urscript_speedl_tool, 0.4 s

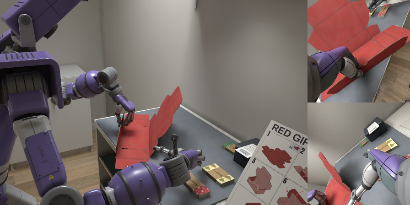R 88 498 813, -39 26 89, 91 27 32, 96, tips 15 -36 106, 21 130 107, 5 130 108, -12 131 104. L -127 539 1078, -19 98 -9, -98 -18 10, 0, tips 15 -38 124, 20 -51 126, 4 -50 124, -12 -48 122. Base. Camera 1411, 1 37 93, 100 -2 0

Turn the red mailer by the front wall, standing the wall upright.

speedl(in_tool([0.000, 0.000, 0.000, 0.00, 0.00, 0.00]), a=5) # right
rq_move(0) # right
set_thumb([0.000, 0.000, 0.000]) # right
set_index([0.000, 0.000, 0.000]) # right
set_middle([0.000, 0.000, 0.000]) # right
set_ring([0.000, 0.000, 0.000]) # right
speedl(in_tool([0.032, -0.042, -0.004, 0.07, 0.13, -0.65]), a=5) # left
rq_move(255) # left
set_thumb([0.000, 0.000, 0.000]) # left
set_index([0.000, 0.000, 0.000]) # left
set_middle([0.000, 0.000, 0.000]) # left
set_ring([0.000, 0.000, 0.000]) # left
set_base([0.000, 0.000, 0.000])
